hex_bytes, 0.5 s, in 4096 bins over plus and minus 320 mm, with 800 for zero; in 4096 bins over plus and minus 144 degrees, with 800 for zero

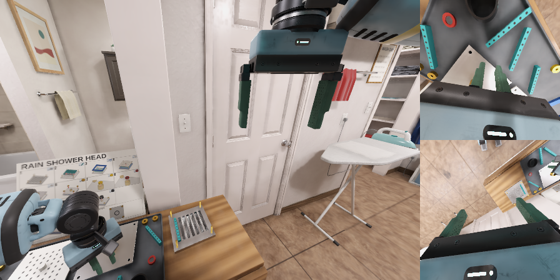R 117 56 234, 0 100 0, -100 0 3, 110. L -305 486 249, 1 100 1, -63 1 -77, 23. Base. Camera 543, 0 36 93, 100 0 0

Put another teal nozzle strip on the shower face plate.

800800800800800800000752AD07E27FB7FB738CAF800800800
